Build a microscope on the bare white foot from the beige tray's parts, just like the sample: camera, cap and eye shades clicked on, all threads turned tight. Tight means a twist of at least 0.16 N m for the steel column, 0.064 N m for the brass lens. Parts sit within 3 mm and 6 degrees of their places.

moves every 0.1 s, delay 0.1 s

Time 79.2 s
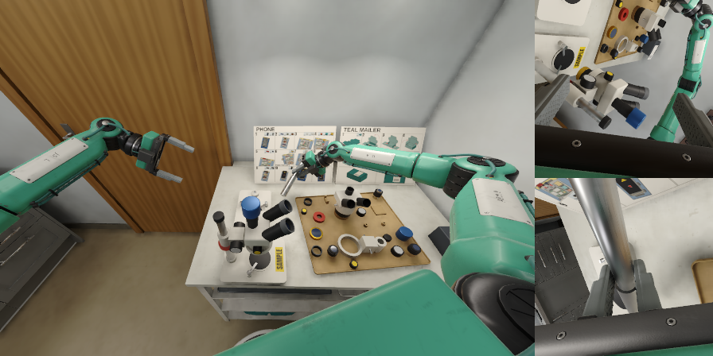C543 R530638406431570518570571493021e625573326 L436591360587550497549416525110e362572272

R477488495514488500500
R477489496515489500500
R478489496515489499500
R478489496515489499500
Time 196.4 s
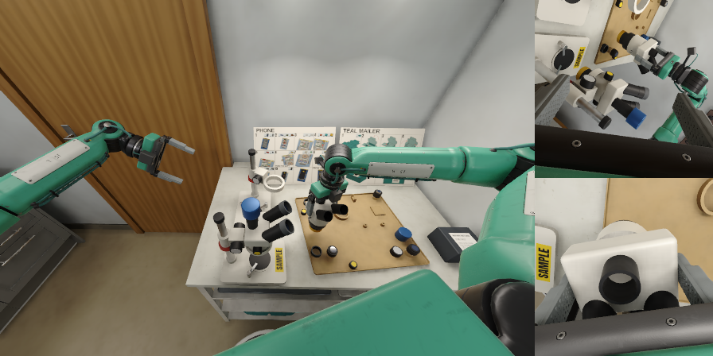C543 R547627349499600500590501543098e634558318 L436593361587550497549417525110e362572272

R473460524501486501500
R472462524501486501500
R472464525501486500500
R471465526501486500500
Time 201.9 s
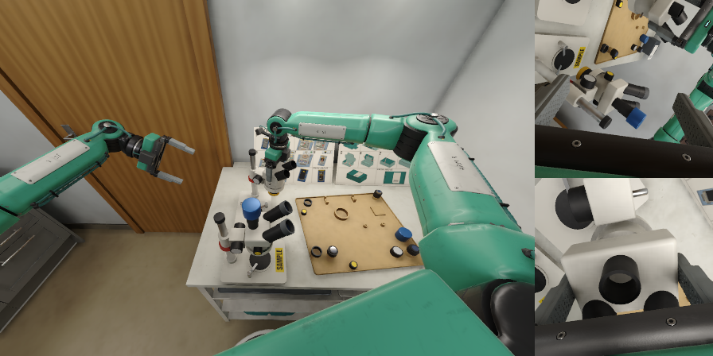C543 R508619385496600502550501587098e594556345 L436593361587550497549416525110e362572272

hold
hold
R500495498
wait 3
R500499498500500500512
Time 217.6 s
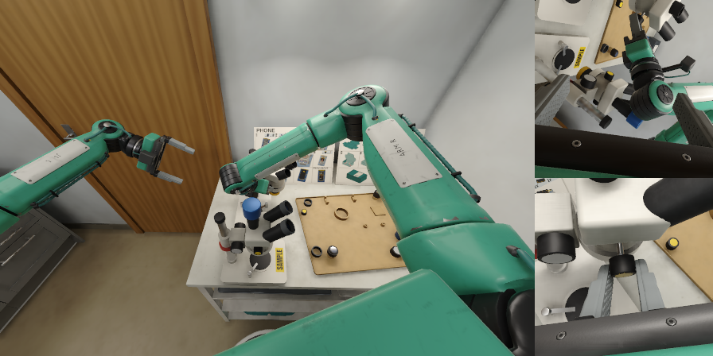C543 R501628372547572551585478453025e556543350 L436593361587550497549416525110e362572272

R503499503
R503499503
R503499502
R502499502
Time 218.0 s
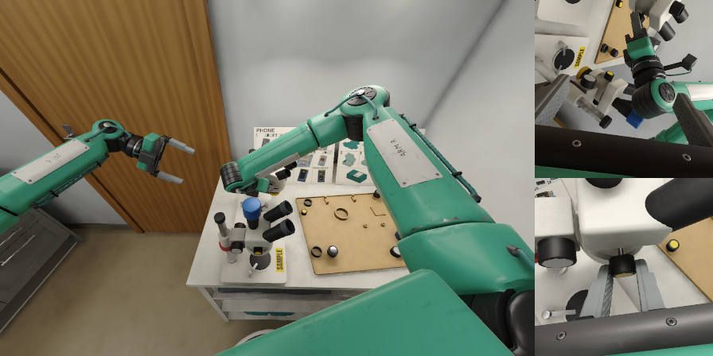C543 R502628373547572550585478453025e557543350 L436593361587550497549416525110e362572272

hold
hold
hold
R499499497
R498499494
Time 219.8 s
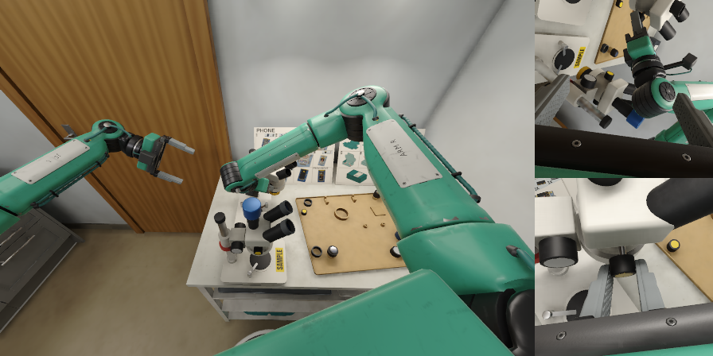C543 R502629374547573551585478453025e557543350 L436593361587550497549416525110e362572272

R500499496500498500500
R501499496500497500500
R502499497
hold
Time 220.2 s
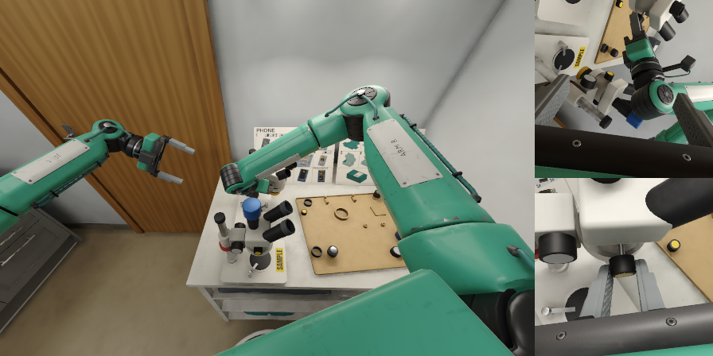C543 R501629372545572552587478455025e557543350 L436593361587550497549416525110e362572272

hold
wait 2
R502499500
R502499501
R502499502
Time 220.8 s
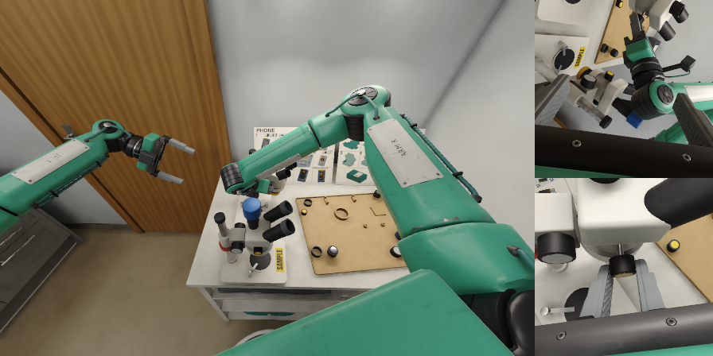C543 R502629372546572552587478455025e557543350 L436593361587550497549416525110e362572272

R503499503
R503499502
R502500501
hold
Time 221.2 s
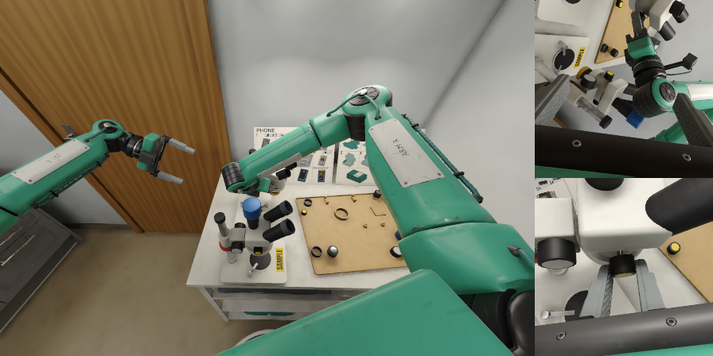C543 R502629374546572552587478455025e558543350 L436593361587550497549416525110e362572272

hold
R503500503
R505500507
R505500506
hold
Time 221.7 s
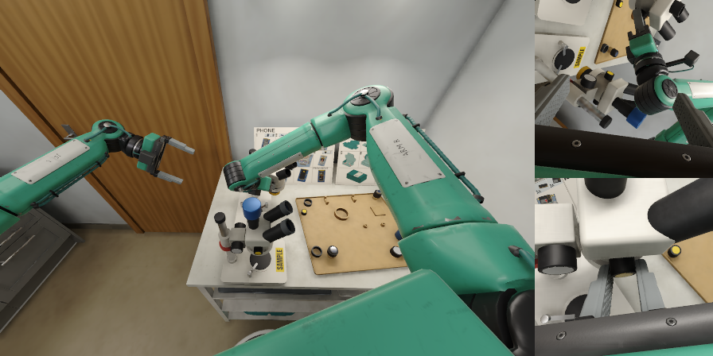C543 R503629376546572552587478455025e559543350 L436593361587550497549416525110e362572272

hold
hold
R501500500500499500516
hold
hold
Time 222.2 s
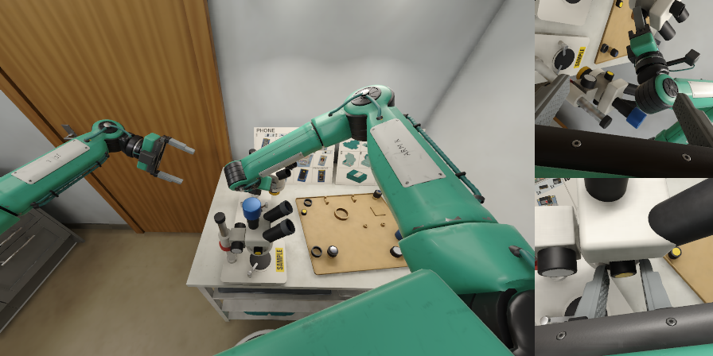C543 R503629376545572552587477456041e559543350 L436593361587550497549416525110e362572272

hold
R499496496
R496491493
R493487491
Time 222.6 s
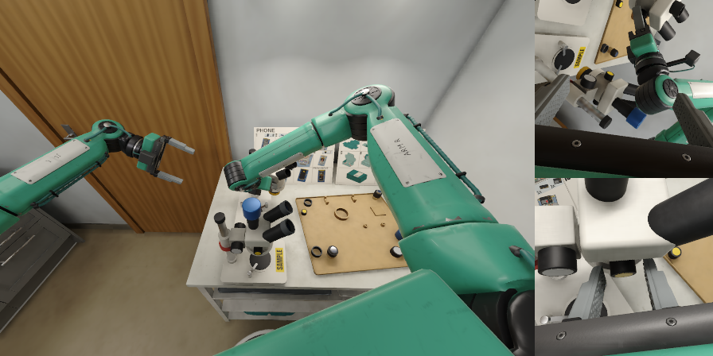C543 R503628375545572552587477456041e559543350 L436593361587550497549416525110e362572272

R492486490
R494489492
hold
hold
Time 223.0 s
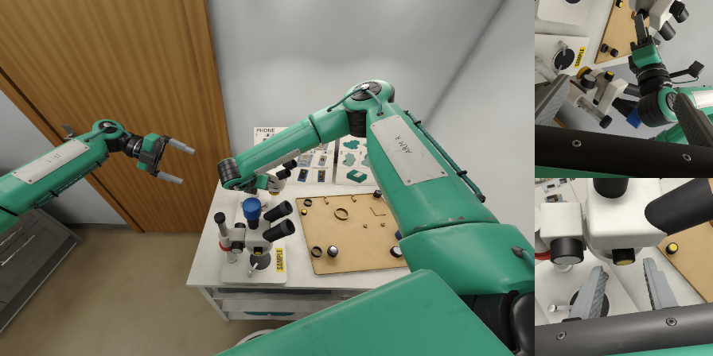C543 R500623372545572552587477456041e557540349 L436593361587550497549416525110e362572272

hold
hold
R497489494498498500540e498492498
R494480491496495500540
R495477494493491500540
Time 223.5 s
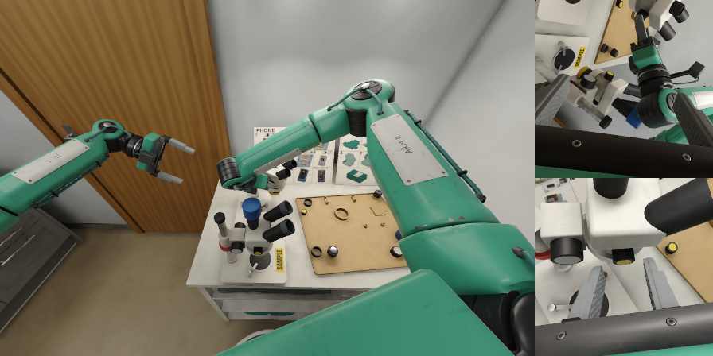C543 R500622371545573552587477457051e557539349 L436593361587550497549416525110e362572272

R499480499490487500538
R502481502488485499500
R502482502488485499500
R502481502489485499500
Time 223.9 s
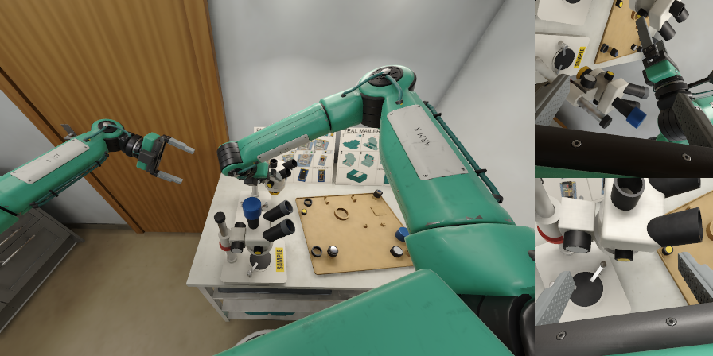C543 R498613371537579549593472476110e563533348 L436592361587550497549416525110e362572272

R502482501489486499500
R502482501489486499500
R502483502488485499500
R503483503489485500500
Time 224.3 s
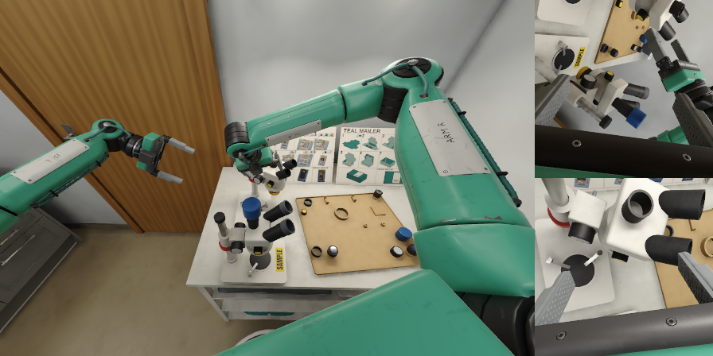C543 R499605372528586542595468502110e572529346 L436593361587550497549416525110e362572272

R504484503489485500500
R504484503489485500500
R504486504489485500500
R505487505490485500500
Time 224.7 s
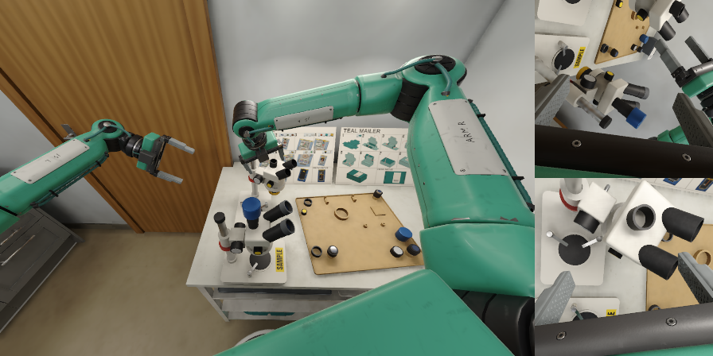C543 R499599373520593532591470529110e579528344 L436593361587550497549416525110e362572272

R506489506490484500500
R507492508490484501500
R509496510491484502500e511505499
R510499511492484503500
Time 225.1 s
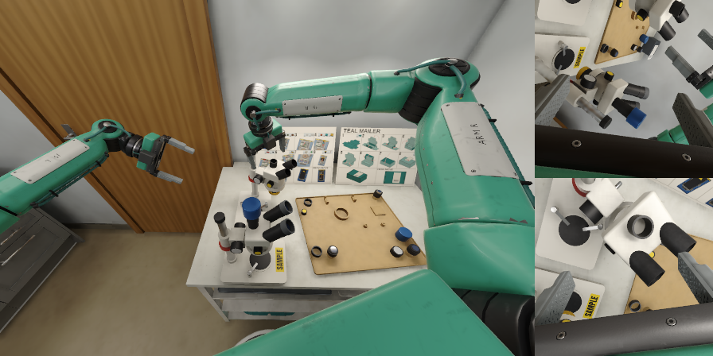C543 R501594376513597521581477553110e584529343 L436593361587550497549416525110e362572272

R510500512492483503500
R510502512492483503500
R509504512493483504500
R509508511493483504500
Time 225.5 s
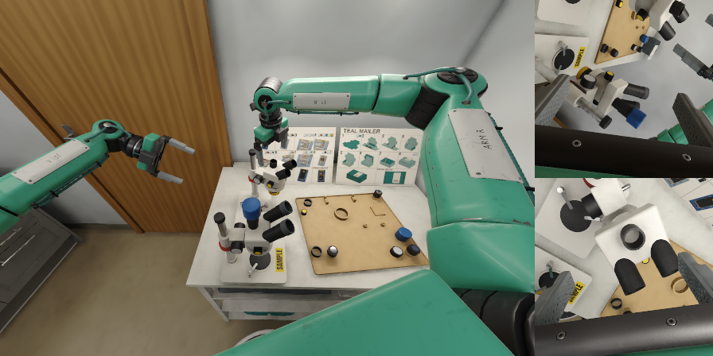C543 R505595382505599511566488574110e590533343 L436593361587550497549416525110e362572272

R508511510494484504500
R507519507496488504500
R504523504498493503500
R502516501499497501500
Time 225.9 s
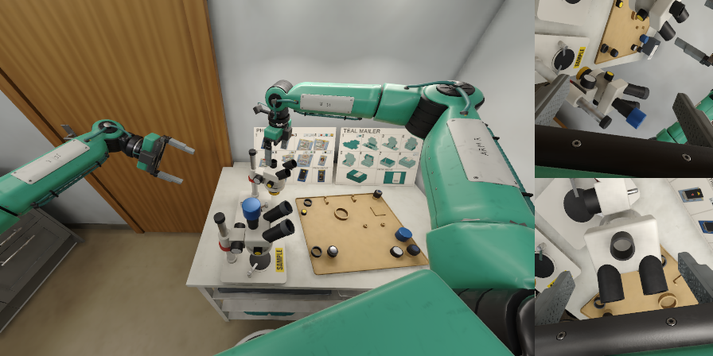C543 R508600386497600503548499588110e593539343 L436593361587550497549416525110e362572272

hold
R500499498
R500499498
hold
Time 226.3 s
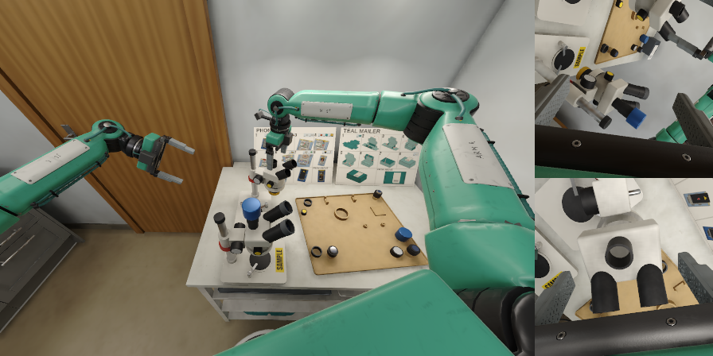C543 R509604387496600502546500589110e594542344 L436593360587550497549416525110e362572272

hold
R500509498
R499520497
R500527497
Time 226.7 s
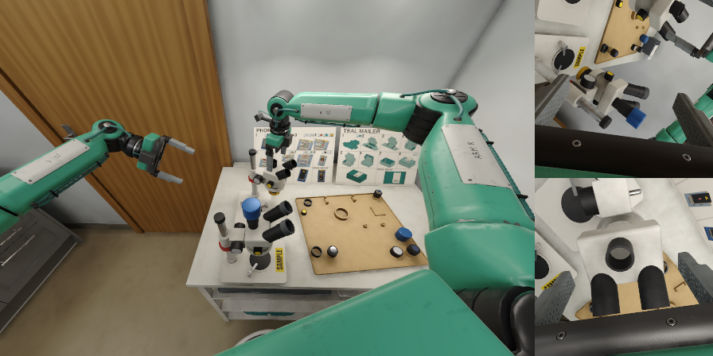C543 R509607387497600502546500589110e594543344 L436593361587550497549416525110e362572272

R500527498
R501522499
R500515499e496505502
R500507499
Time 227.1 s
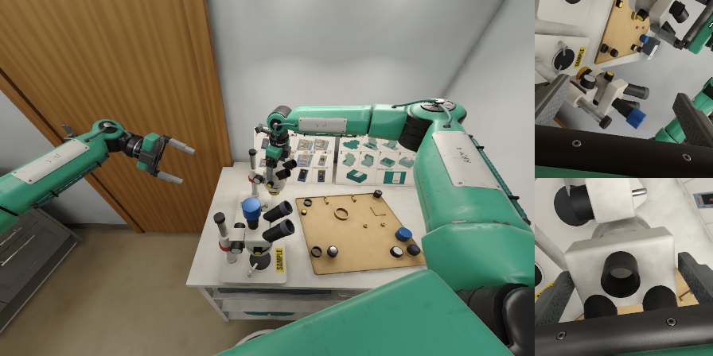C543 R508618386497600502546500589110e593548345 L436593360587550497549416525110e362572272

hold
hold
R500499499500500500460
R500499499500500500460
R501499499500500500460
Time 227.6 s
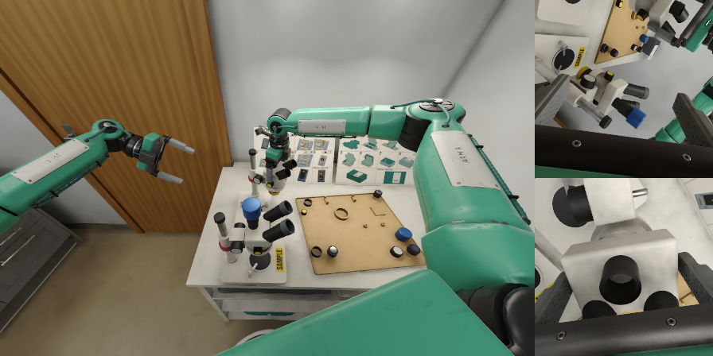C543 R508619387497600502546500589098e593548345 L436593361587550497549416525110e362572272

R501499499500500500490
R501499498500500500490
R501499498500500500490
hold
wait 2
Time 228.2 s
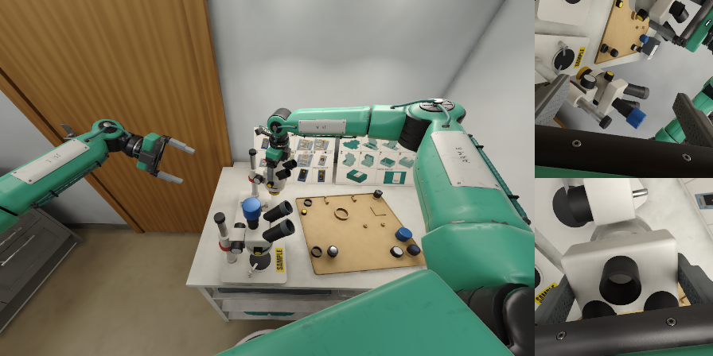C543 R508619386497600502546500589098e593548345 L436593360587550497549416525110e362572272

hold
R499494497500503500500
R498491494500506500500
R495490491500510500500
R493491488500513500500
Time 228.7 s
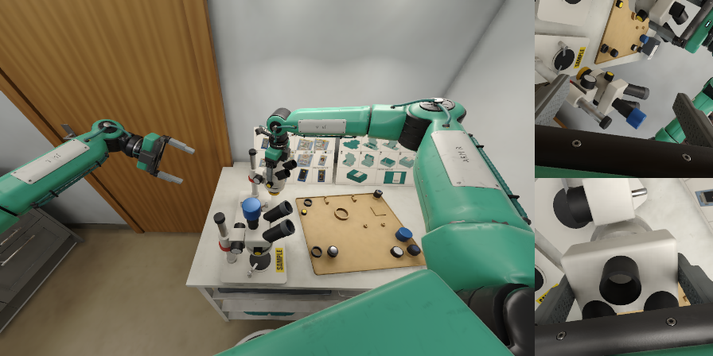C543 R508619385497600502550500587098e593547344 L436593360587550497549416525110e362572271

R491493487500514500500
R492491488500513500500
R492491489500512500500
R492493490500512500500
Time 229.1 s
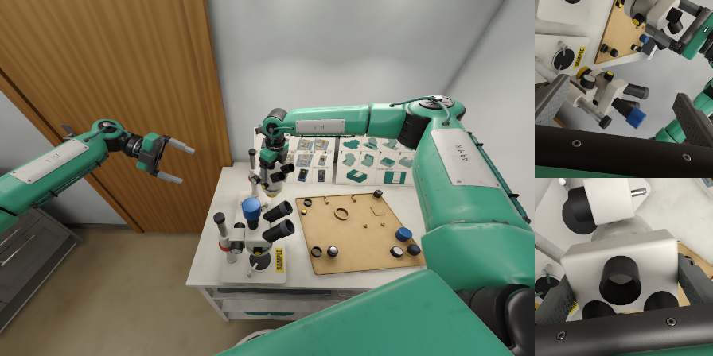C543 R505617381497600502566500575098e592546345 L436593360587550497549416525110e362572271

R491496491500512500500
R491496491500512500500
R491495491500512501500
R490495492500512501500
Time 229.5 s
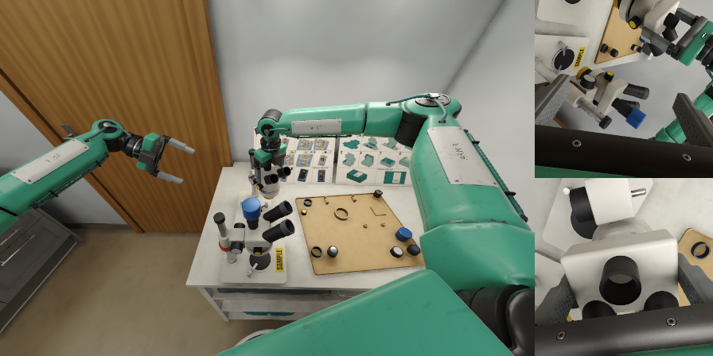C543 R501617377498600503580500560098e589545345 L436593360587550497549416525110e362572271

R490495492500512500500
R490496493501512500500e488496503
R490496493501512501500e487496503
R489495493500513501500e488498503
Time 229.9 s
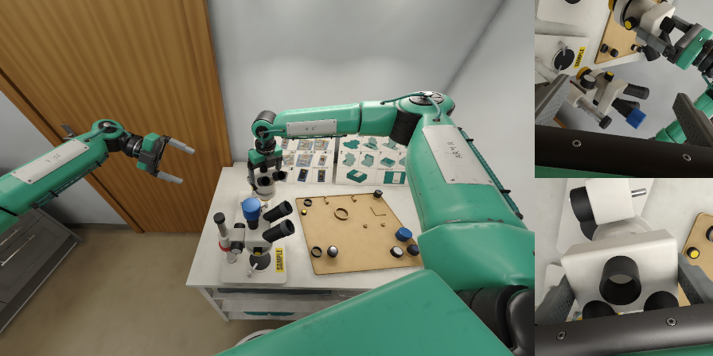C543 R497617375499600503588500547098e586544346 L436593360587550497549416525110e362572271

R489495494500513501500e487499503
R488495495500513500500e486498503
R489495496501512500500e486499503
R488495496501512501500e486499503
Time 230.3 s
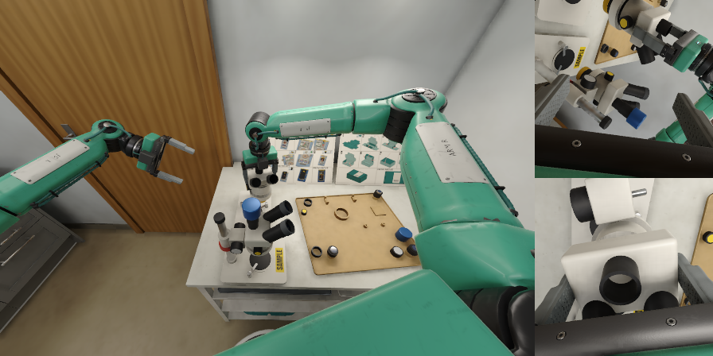C543 R493617373499600503596500529098e581543347 L436593360587550497549416525110e362572272

R489496496501512501500e485499503
R489496497501513501500e485500503
R489495498500513500500e484501503
R489495498500512500500e485498502
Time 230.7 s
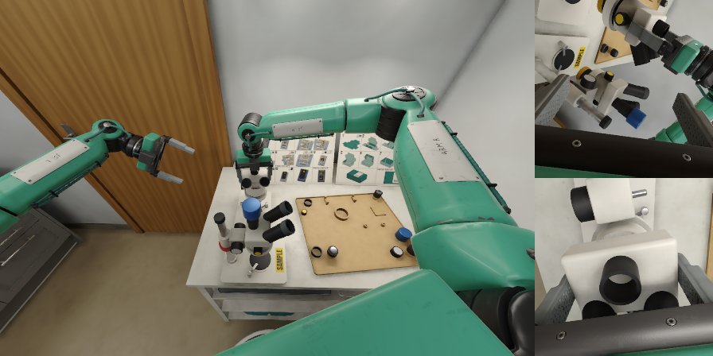C543 R488617372499600504599500510098e577542348 L436593360587550497549416525110e362572272

R493495498501508501500
hold
hold
R501496499500500500500
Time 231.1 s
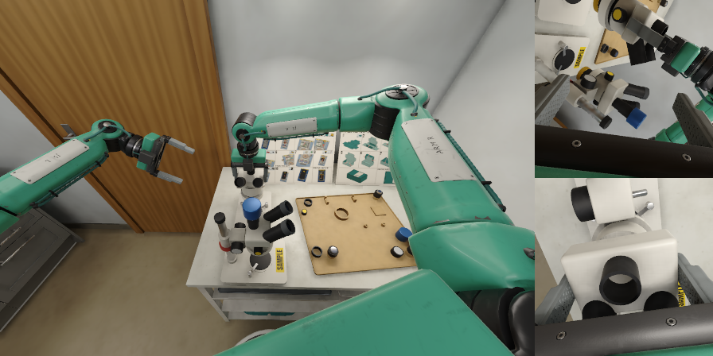C543 R485617371499600504600501498098e574542348 L436593360587550497549416525110e362572271

hold
hold
R500498498
R500500498501499500500
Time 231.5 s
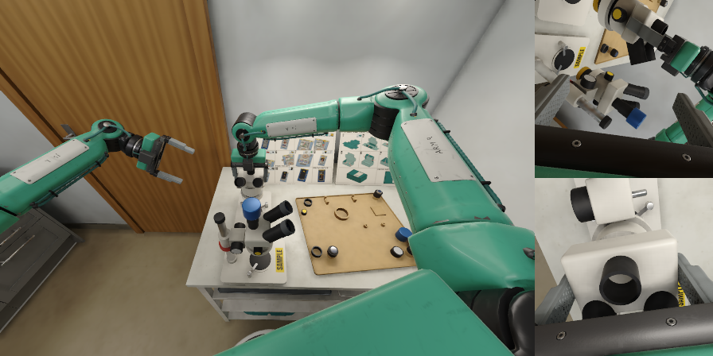C543 R484617371500600503600500498098e573542348 L436593360587550497549416525110e362572271

R501501499
R501500499
hold
R500496498500500500500
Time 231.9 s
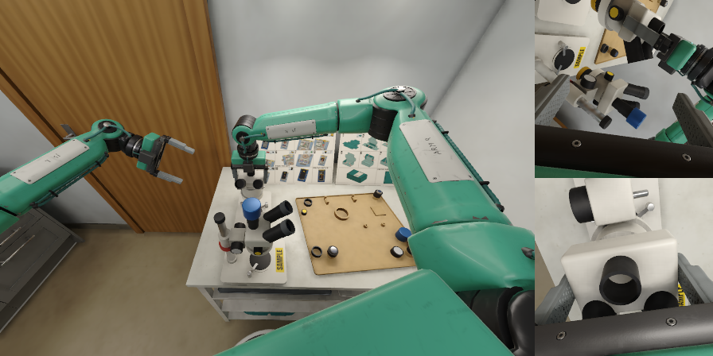C543 R484619371500600504600500499098e573543349 L436593360587550497549416525110e362572272

hold
hold
R501499499500500500512
hold
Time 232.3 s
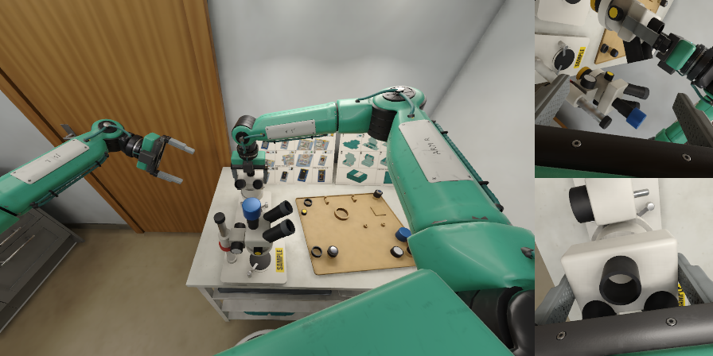C543 R484619371500600504600500499098e573543349 L436593360587550497549416525110e362572271

hold
hold
R501499499
R501488499
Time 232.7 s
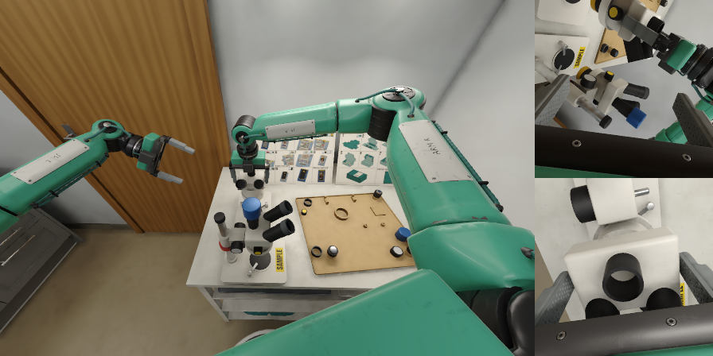C543 R484619372500600504600500499110e573543349 L436593361587550497549416525110e362572272

R501476498
R501470498
R501472497
R500482498
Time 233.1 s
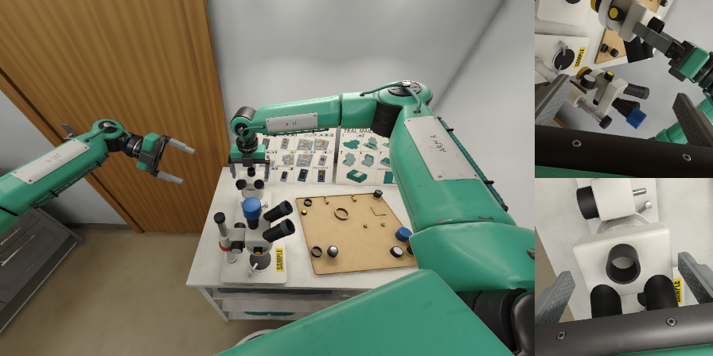C543 R484611371500600504600500499110e574539348 L436593360587550497549416525110e362572272

hold
hold
hold
R509489499500499500460
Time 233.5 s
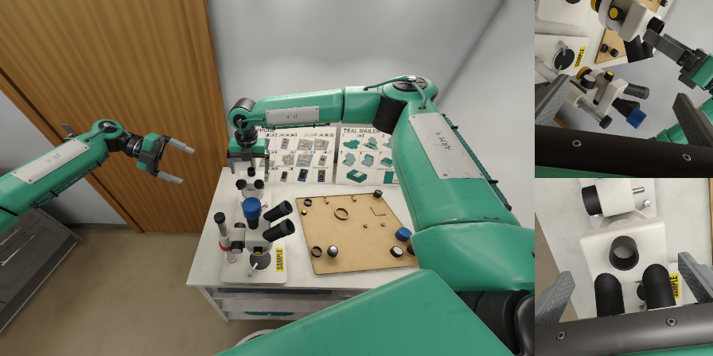C543 R484606371500600504600500499110e574537348 L436593361587550497549416525110e362572272

R519481500499497499460
R535485502497495498460
R548495504496493497479
R554500505496492496500e535502491
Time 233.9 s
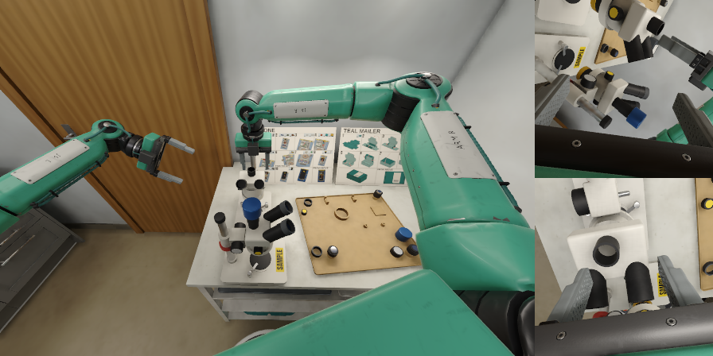C543 R492602372502600502600498504070e581536346 L436593360587550497549416525110e362572272

R555501503496491496500e535502489
R555503500495491496500e535505488
R555506497495491496500e535508487
R554510494495491496500e534509486
